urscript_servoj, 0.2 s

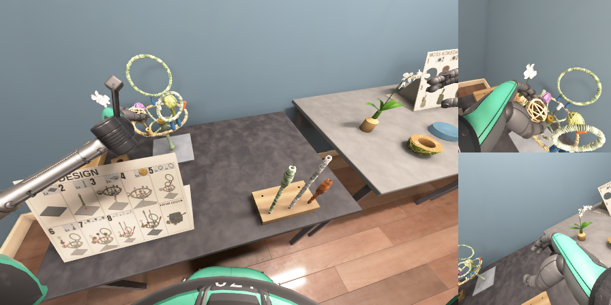R joints 10 43 47 119 85 -91 47, 408 -380 485, 29 79 -54, 94 -34 0, 53, tips 15 13 124, 24 81 125, 7 81 125, -10 40 66, -21 39 59. L joints 23 61 -30 128 -3 -84 144, 533 322 328, 84 -13 -52, -18 -98 -5, 50, tips 15 -14 124, 24 -78 125, 6 -80 125, -10 -43 56, -22 -42 51. Torso joints 306. Base. Head 3 45. Camera 109 4 639, 66 3 -75, 4 -100 0
servoj([0.1765, 0.7424, 0.8125, 2.0734, 1.4776, -1.5842, 0.8261]) # right
rq_move(114) # right
set_thumb([0.015, 0.013, 0.124]) # right
set_index([0.024, 0.081, 0.125]) # right
set_middle([0.007, 0.081, 0.125]) # right
set_ring([-0.010, 0.040, 0.066]) # right
set_little([-0.021, 0.039, 0.059]) # right
servoj([0.3930, 1.0609, -0.5267, 2.2265, -0.0499, -1.4712, 2.5199]) # left
rq_move(123) # left
set_thumb([0.015, -0.014, 0.124]) # left
set_index([0.024, -0.078, 0.125]) # left
set_middle([0.006, -0.080, 0.125]) # left
set_ring([-0.010, -0.043, 0.056]) # left
set_little([-0.022, -0.042, 0.051]) # left
set_torso([0.306])
set_base([0.000, 0.000, 0.0000])
set_head([0.0441, 0.7841])

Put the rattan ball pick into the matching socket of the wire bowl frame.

rq_move(113) # right
set_middle([0.007, 0.082, 0.125]) # right
servoj([0.3908, 1.0619, -0.5238, 2.2223, -0.0426, -1.4667, 2.5200]) # left
rq_move(163) # left
set_thumb([0.016, -0.037, 0.120]) # left
set_index([0.023, -0.068, 0.124]) # left
set_middle([0.006, -0.068, 0.122]) # left
set_little([-0.021, -0.041, 0.052]) # left
set_head([0.0448, 0.7819])
